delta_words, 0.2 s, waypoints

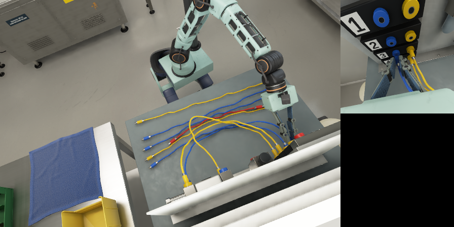R 293 794 265, 26 65 -72, -94 0 -33, 13. Camera 934, -17 88 44, 98 19 0

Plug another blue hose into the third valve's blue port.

R right 2 up 1 near 11 tipnear 1 close 13
